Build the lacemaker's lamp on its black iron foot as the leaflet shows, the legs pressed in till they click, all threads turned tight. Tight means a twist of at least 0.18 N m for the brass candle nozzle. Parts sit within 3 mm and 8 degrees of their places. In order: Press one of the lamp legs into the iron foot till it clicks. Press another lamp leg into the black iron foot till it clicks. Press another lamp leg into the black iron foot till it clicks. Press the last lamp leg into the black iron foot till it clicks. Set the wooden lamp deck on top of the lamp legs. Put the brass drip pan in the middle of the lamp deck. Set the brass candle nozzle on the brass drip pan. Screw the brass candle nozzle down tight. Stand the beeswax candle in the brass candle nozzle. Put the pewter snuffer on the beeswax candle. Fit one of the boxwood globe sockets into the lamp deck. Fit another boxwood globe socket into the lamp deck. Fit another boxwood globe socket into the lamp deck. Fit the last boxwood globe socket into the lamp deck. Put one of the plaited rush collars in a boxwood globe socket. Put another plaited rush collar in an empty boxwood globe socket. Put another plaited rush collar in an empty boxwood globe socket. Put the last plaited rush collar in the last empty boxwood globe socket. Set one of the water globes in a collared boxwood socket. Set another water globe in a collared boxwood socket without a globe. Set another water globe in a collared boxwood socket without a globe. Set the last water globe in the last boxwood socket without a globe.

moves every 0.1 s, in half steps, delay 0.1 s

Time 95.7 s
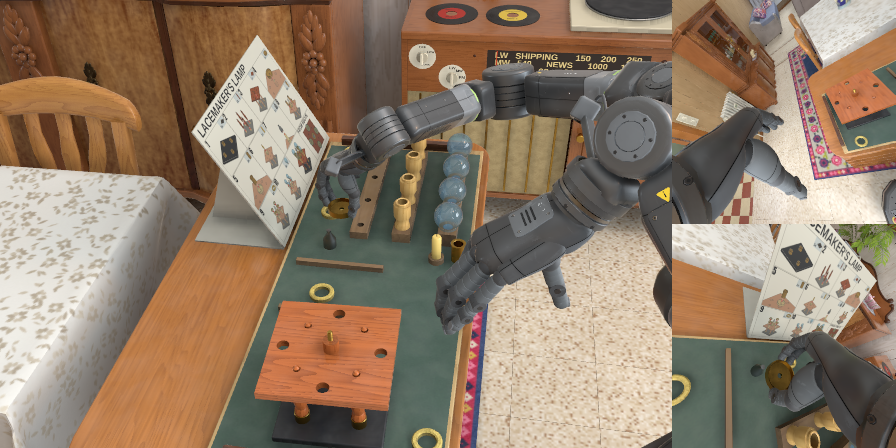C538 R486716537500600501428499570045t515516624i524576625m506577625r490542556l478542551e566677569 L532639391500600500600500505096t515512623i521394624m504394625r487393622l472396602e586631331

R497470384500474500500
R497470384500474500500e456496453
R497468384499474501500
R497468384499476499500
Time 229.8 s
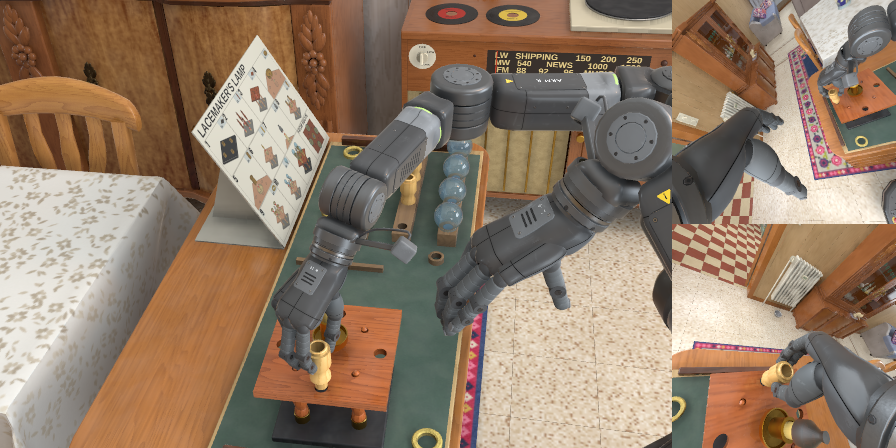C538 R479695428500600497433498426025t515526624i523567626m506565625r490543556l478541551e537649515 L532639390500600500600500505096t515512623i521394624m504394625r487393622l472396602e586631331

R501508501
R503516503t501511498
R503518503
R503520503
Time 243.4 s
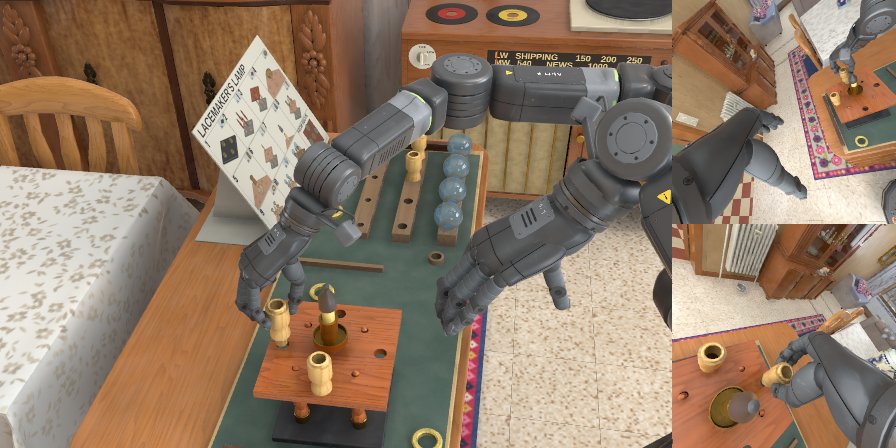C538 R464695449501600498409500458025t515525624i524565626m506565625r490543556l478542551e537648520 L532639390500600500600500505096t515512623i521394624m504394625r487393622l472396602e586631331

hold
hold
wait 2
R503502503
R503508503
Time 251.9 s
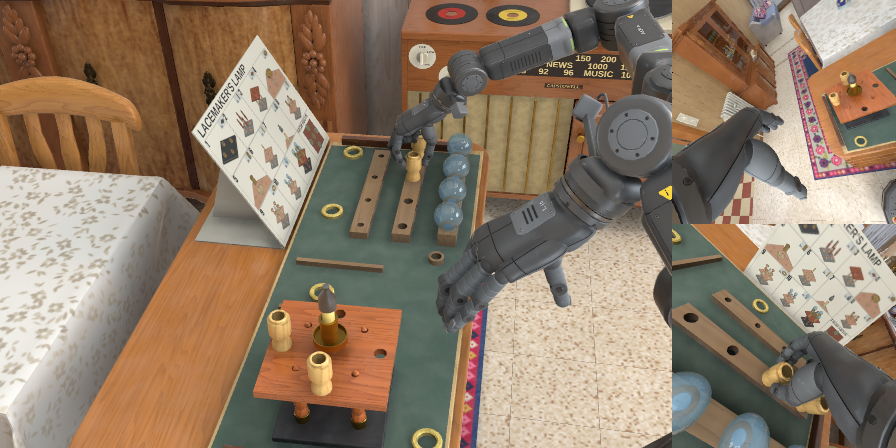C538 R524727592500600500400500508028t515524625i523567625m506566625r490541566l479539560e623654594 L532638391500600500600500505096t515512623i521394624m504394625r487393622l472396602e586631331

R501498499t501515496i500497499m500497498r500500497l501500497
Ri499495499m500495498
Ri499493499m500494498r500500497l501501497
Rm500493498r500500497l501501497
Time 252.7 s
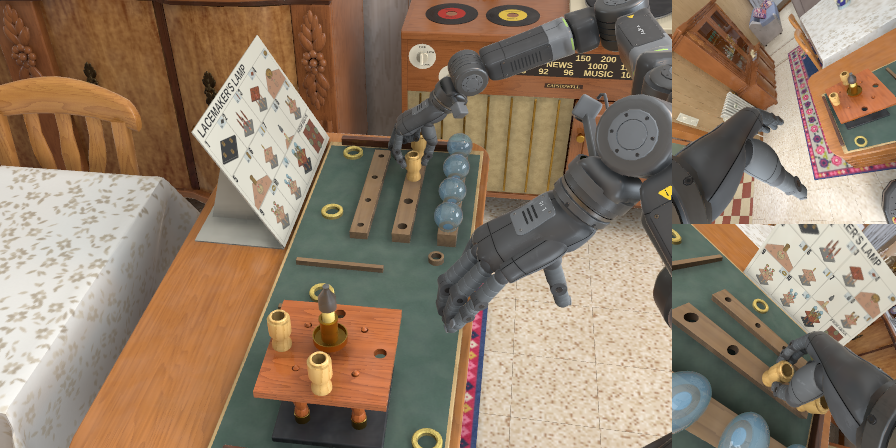C538 R525727592500600500400500508025t515527624i523568625m506567625r490540560l479540554e623654594 L532638391500600500600500505096t515512623i521394624m504394625r487393622l472396602e586631331

R499462490
R494456463500498500500
R490460431500494500500t502512497r499501498l500501499
R486466404500490500500
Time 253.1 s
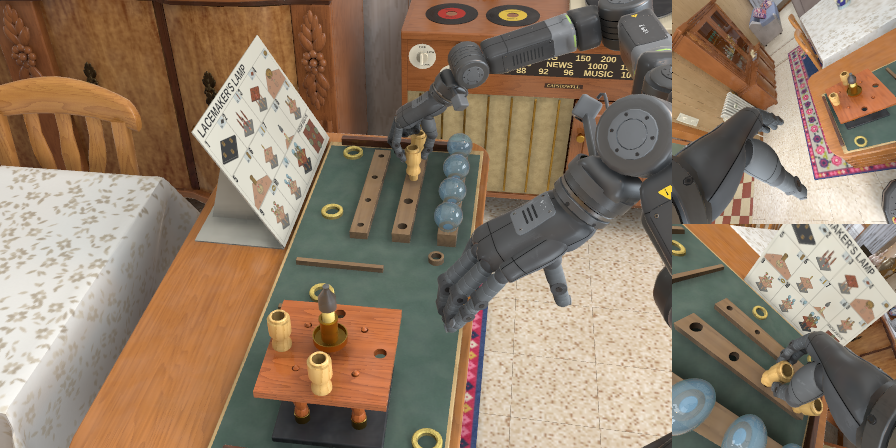C538 R524720586499600500400499506025t515527624i523568625m506567625r490541557l479540552e624654594 L533638391500600500600500505096t515512623i521394624m504394625r487393622l472396602e586631331

R483470390500488500500
R480470384500488500500
R482472383499488501500t501512497r500501499l500501499
R480470384499488501500
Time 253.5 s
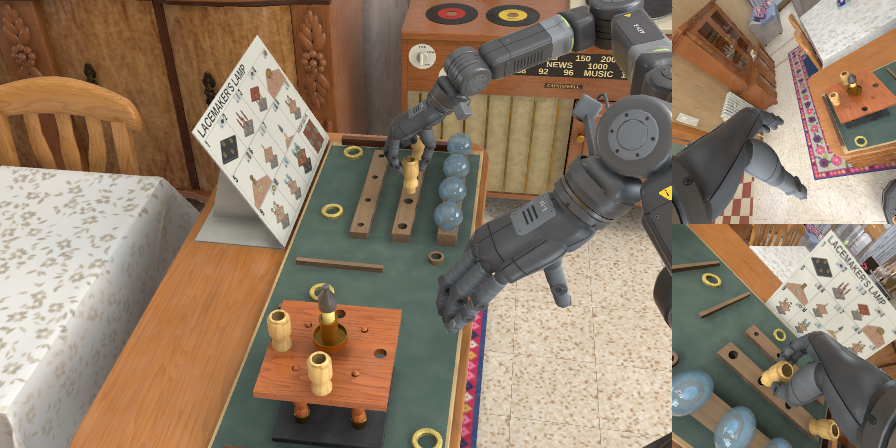C538 R520714565499600500400499499025t516527624i523568625m506566625r490542556l478541551e617654594 L532638391500600500600500505096t515512623i521394624m504394625r487393622l472396602e586631331

R482472385499488501500
R480470384500488500500
R482472383500488500500
R482472383500488500500e415492486
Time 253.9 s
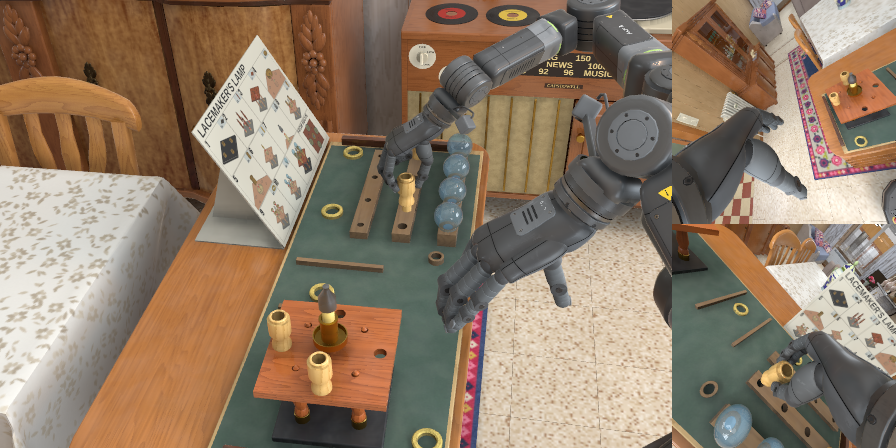C538 R517709542499600500400499491025t516527624i523568625m506566625r490543556l478542551e604654593 L532638391500600500600500505096t515512623i521394624m504394625r487393622l472396602e586631331

R482472385499490501500e412486480
R482470385499490501500e407484474
R482472385499488501500e405486464
R483472384500488500500e404484457
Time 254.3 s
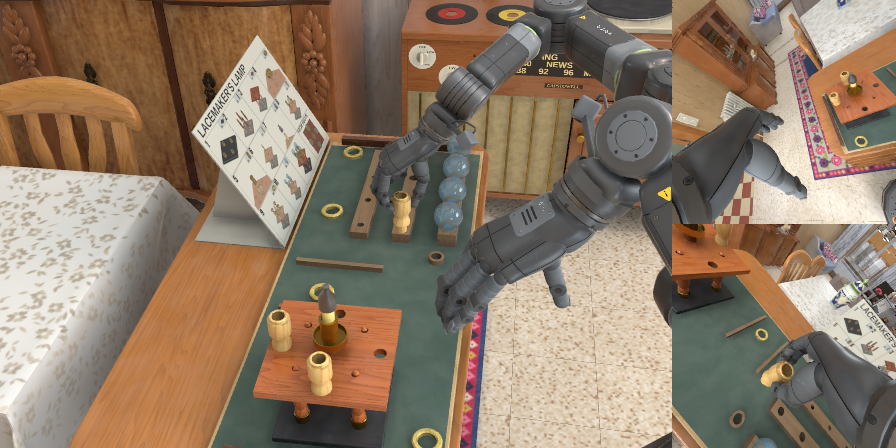C538 R513704520498600499401498483025t516527624i523568625m506566625r490543556l478542551e587651587 L532639391500600500600500505096t515512623i521394624m504394625r487393622l472396602e586631331

R482470385499488501500e407484452
R483472384499488501500e407484443
R483472387499488501500e410480432
R485470385500488500500
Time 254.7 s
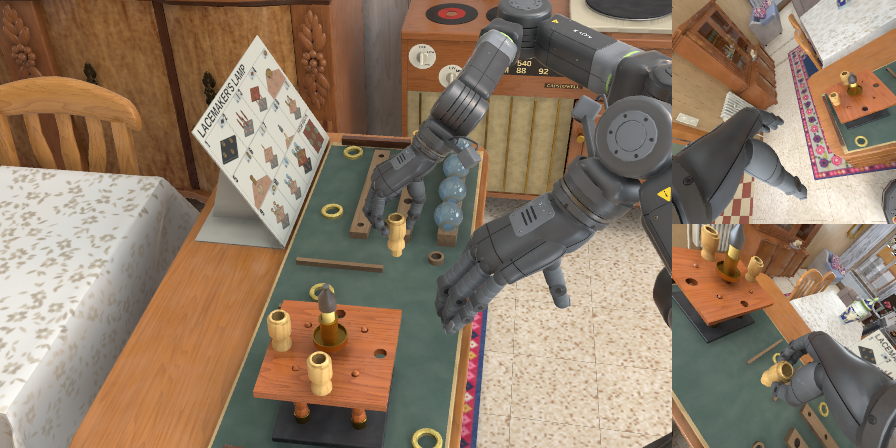C538 R510698497497600498403497476025t516527624i523568625m506566625r490543556l478542551e568647576 L532638391500600500600500505096t515512623i521394624m504394625r487393622l472396602e586631331

R483472387500488500500
R485468385499488501500t500512497
R485472388499490501500
R485470385499488501500e438476409
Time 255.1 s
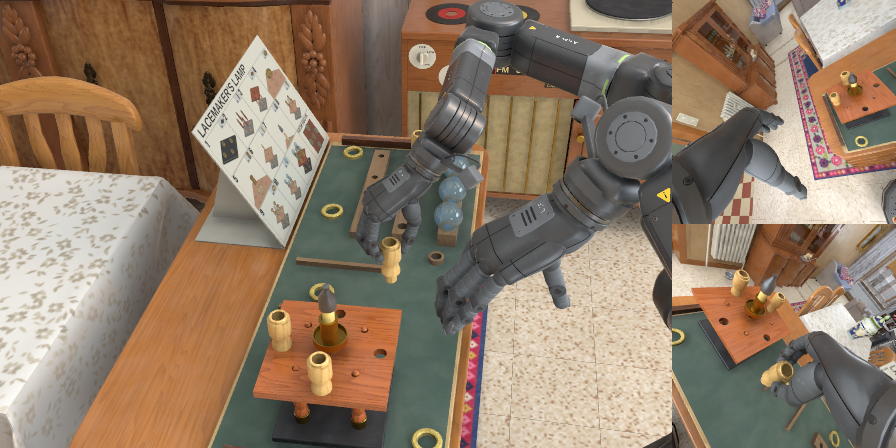C538 R506693475498600498405497468025t516527624i523568625m506566625r490543556l478542551e553644560 L532639390500600500600500505096t515512623i521394624m504394625r487393622l472396602e586632331

R485472388499488501500
R485474388499488501500
R486480392499488501500
R487494405499490501500
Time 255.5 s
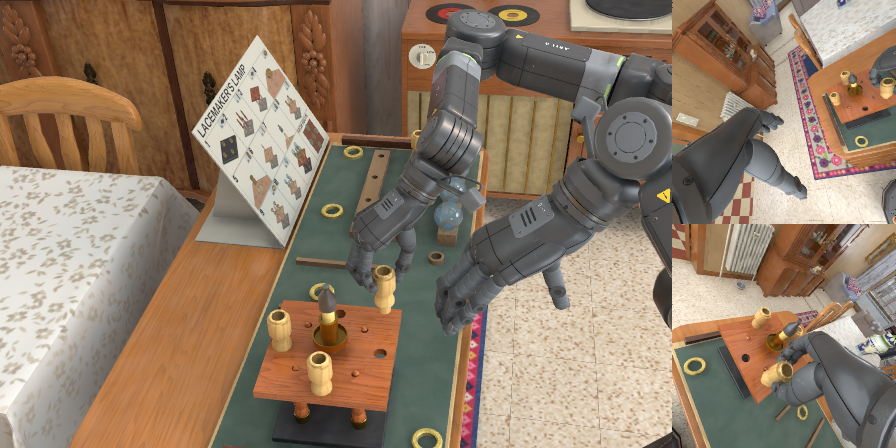C538 R503688453498600498408497461025t515527624i523568625m506566625r490543556l478542551e543641542 L532639390500600500600500505096t515512623i521394624m504394625r487393622l472396602e586631331

R490510425499494501500
R496528459499496501500e486514460
R500534486e494512486
R503526503
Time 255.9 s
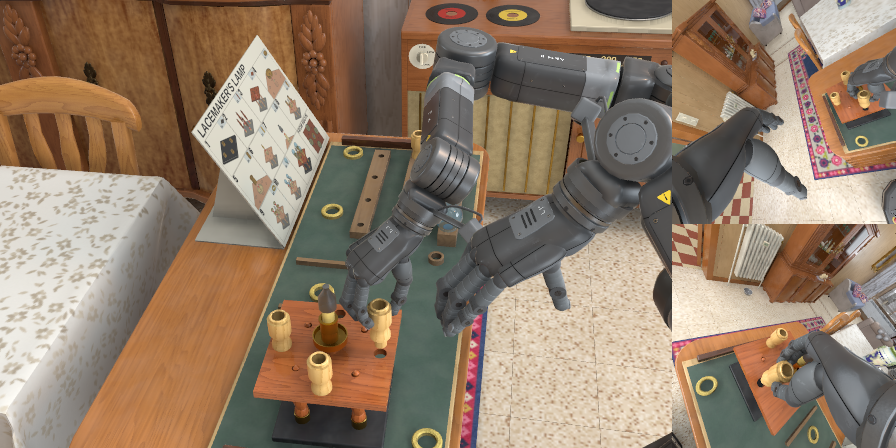C538 R501693442497600498410497457025t515527624i523568625m506566625r490543556l478542551e540643533 L532639390500600500600500505096t515512623i521394624m504394625r487393622l472396602e586631331

hold
hold
hold
hold
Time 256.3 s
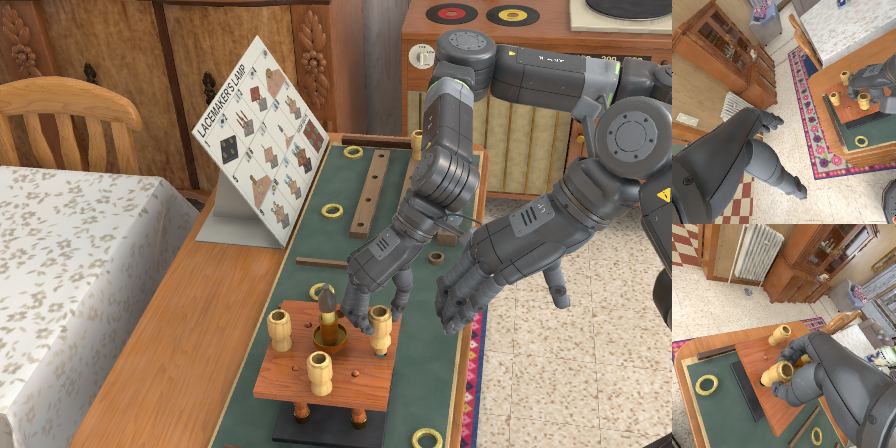C538 R501694443497600497410496457025t515527624i523568625m506566625r490543556l478542551e540643533 L532639390500600500600500505096t515512623i521394624m504394625r487393622l472396602e586631331

hold
R501498504
R503498506
hold
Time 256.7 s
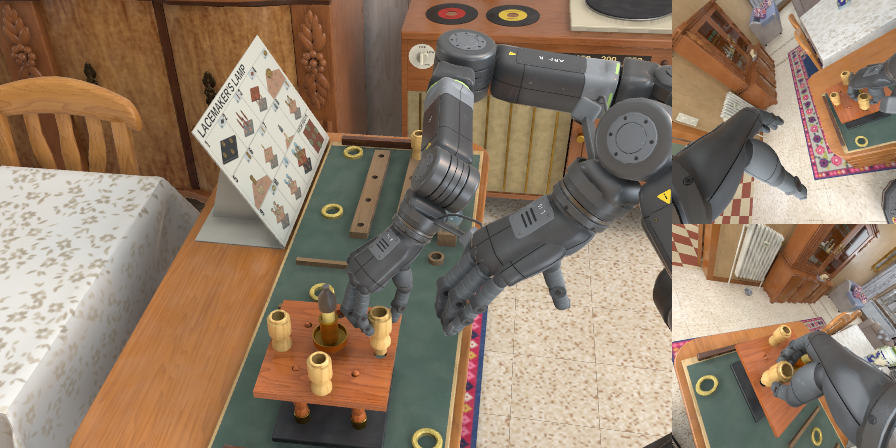C538 R501695443497600497410496457025t515527624i523568625m506566625r490543556l478542551e540643533 L532639390500600500600500505096t515512623i521394624m504394625r487393622l472396602e586631331

hold
R503496503
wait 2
R500502503501500501500
R500504503
hold
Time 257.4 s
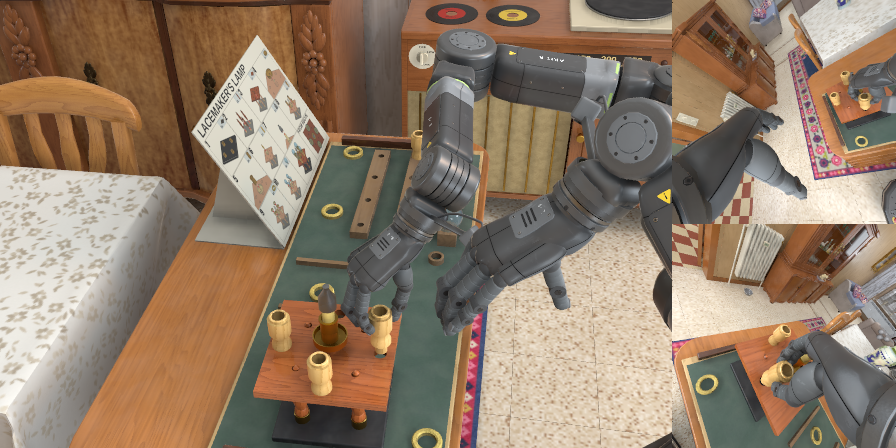C538 R501695443497600498410496457025t515527624i523568625m506566625r490543556l478542551e540644533 L532639390500600500600500505096t515512623i521394624m504394625r487393622l472396602e586631331

R501502501
R501504501
R503510503
R503514503
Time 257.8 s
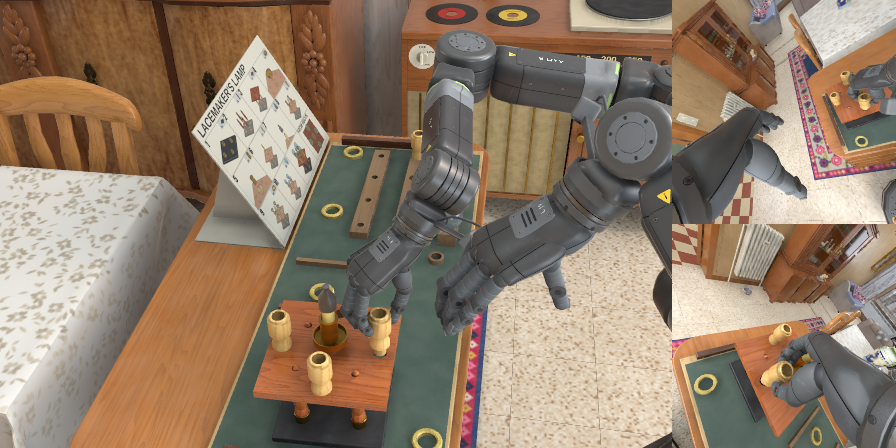C538 R501696443497600498410496457025t515527624i523568625m506566625r490543556l478542551e540644533 L532639390500600500600500505096t515512623i521394624m504394625r487393622l472396602e586631331

R503518503
R501518504
R501520504
hold
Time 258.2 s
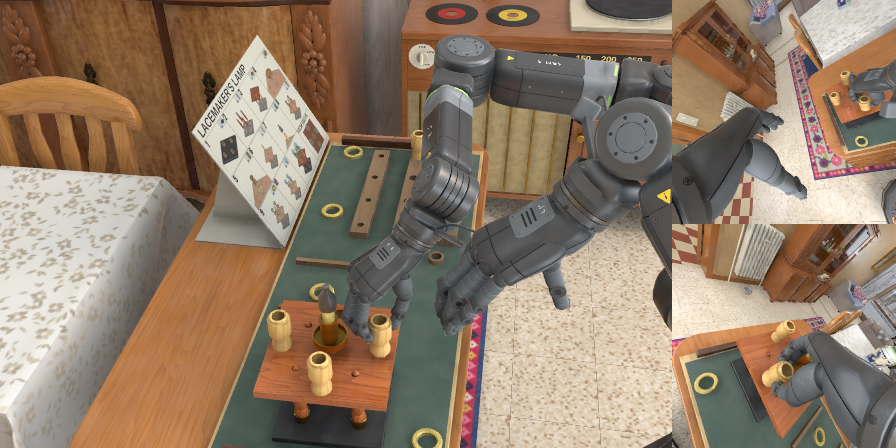C538 R501700443497600498410496457025t515527624i523568625m506566625r490543556l478542551e540647533 L532639390500600500600500505096t515512623i521394624m504394625r487393622l472396602e586631331

hold
R503498503
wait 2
Rt500506499i500497499m500497499
Rt501500500i500499500m500499500
Rt500499500i500501500m500501500
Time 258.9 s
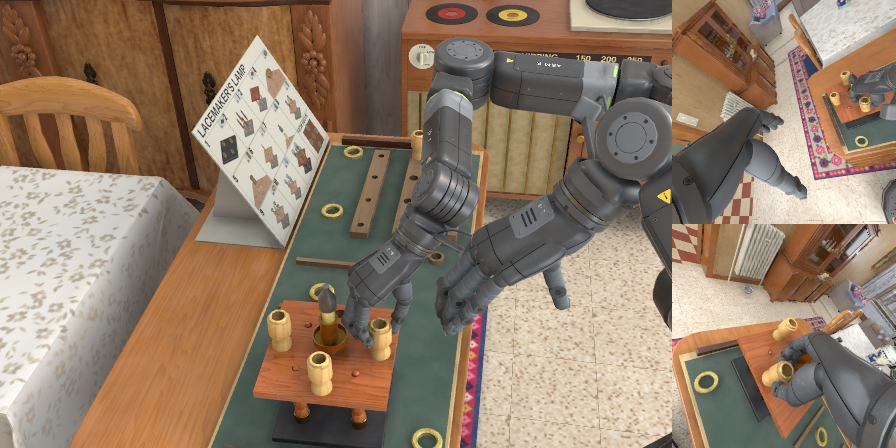C538 R501701443497600498410496457026t515526624i524568625m506567625r490543556l478542551e540647533 L532639390500600500600500505096t515512623i521394624m504394625r487393622l472396602e586631331

Rt500498500i500502500m500502500
Rt500498500i500502500m500503500
Rt500497500i500503500m500503500
Rt500493500i500507500m500508500r500499504l500499503
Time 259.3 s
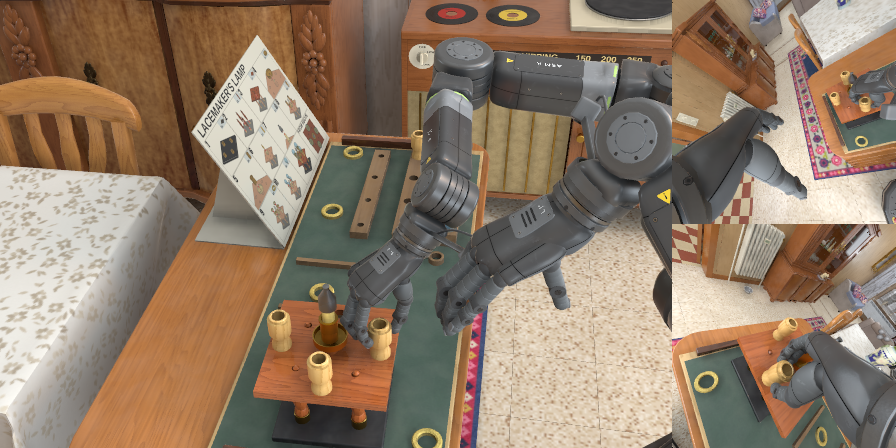C538 R501701443497600498410496457032t516523624i524571625m506570625r490543556l478542551e540647533 L532639390500600500600500505096t515512623i521394624m504394625r487393622l472396602e586631331

Ri500506500
Rr500498507l501498506
R501498501l501499504
Rr500500504l500500503
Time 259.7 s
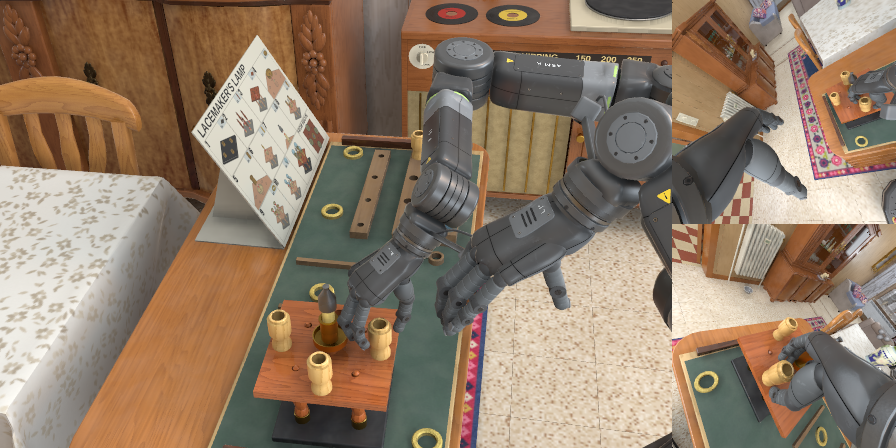C538 R501701443497600498410496457044t515518624i524576625m506577625r490541562l478540556e540647533 L532639390500600500600500505096t515512623i521394624m504394625r487393622l472396602e586631331

Rr500500502l500500502
Rr500500502
hold
R503488503r500500502l501500501
R503468503
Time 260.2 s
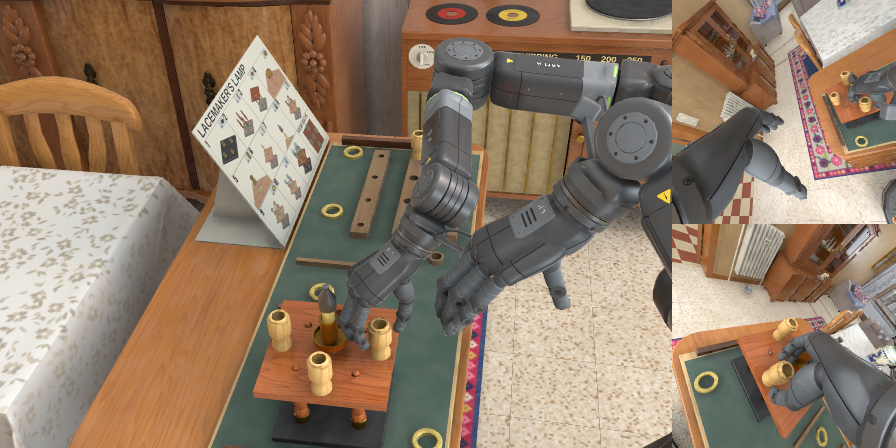C538 R501701443497600498410496457044t515517624i524576625m506577625r490541565l478540558e540647533 L532639390500600500600500505096t515512623i521394624m504394625r487393622l472396602e586631331

R501444504
R501424504l500499501
R506426528500504500500e513458524
R514452568500508500500e523470554
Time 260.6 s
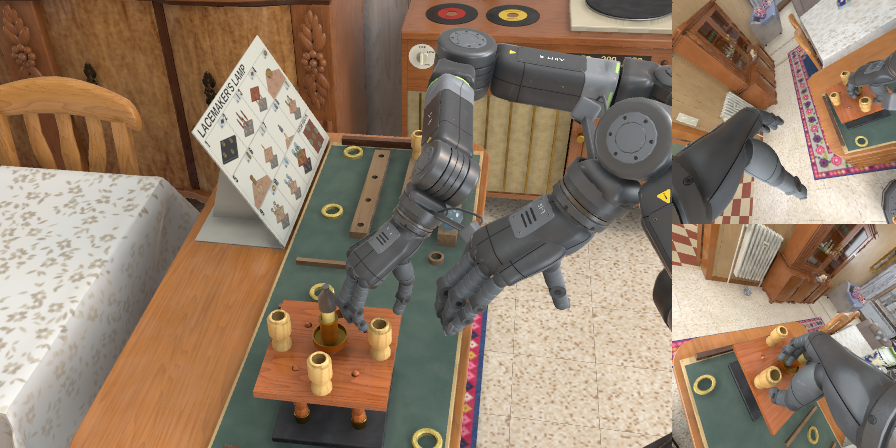C538 R501689445496600498409496458044t515517624i524576625m506577625r490541566l479539560e541641535 L532639390500600500600500505096t515512623i521394624m504394625r487393622l472396602e586631331

R518482603500512500500e534490585
R521504620501512499500e542502596
R521514620501512499500
R521516617500512497500
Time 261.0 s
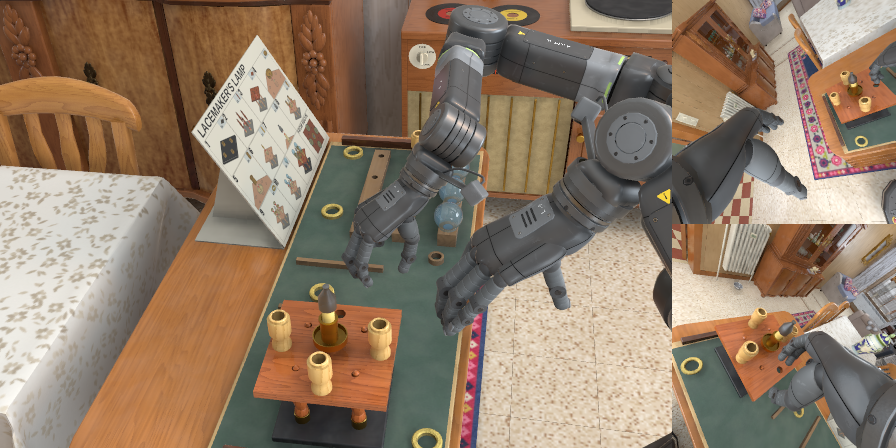C538 R505688466496600499406496465044t515517624i524576625m506577625r490541566l478539560e549640553 L532639391500600500600500505096t515512623i521394624m504394625r487393622l472396602e586631331

R521518617500514497500
R522518616500514500500
R521518617500514500500e578516586
R522516616501512499500e583512581
